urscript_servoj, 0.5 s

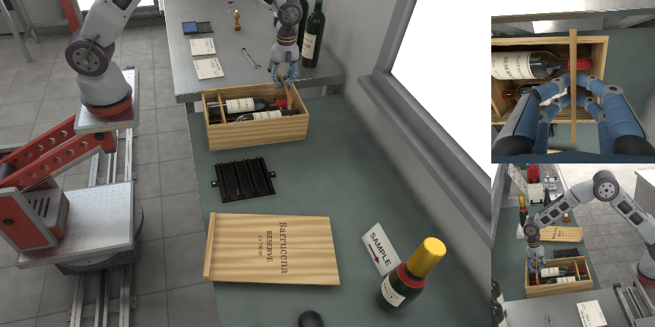R joints 9 38 89 1 53 -8, 879 -89 167, 1 1 -100, 100 -2 1, 1, tips 18 -8 145, 18 9 146, -18 8 146, -18 -8 146. Torso joints 443. Base. Camera 532 -1069 835, 15 67 -73, 98 -21 1
servoj([0.1500, 0.6649, 1.5507, 0.0199, 0.9210, -0.1426])
rq_move(253)
set_thumb([0.018, -0.008, 0.145])
set_index([0.018, 0.009, 0.146])
set_middle([-0.018, 0.008, 0.146])
set_ring([-0.018, -0.008, 0.146])
set_torso([0.443])
set_base([0.000, 0.000, 0.0000])

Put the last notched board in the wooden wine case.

servoj([0.1602, 0.6842, 1.5638, 0.0093, 0.8750, -0.1591])
rq_move(255)
set_thumb([0.018, 0.024, 0.123])
set_index([0.018, -0.035, 0.110])
set_middle([-0.018, -0.038, 0.108])
set_ring([-0.018, 0.037, 0.110])
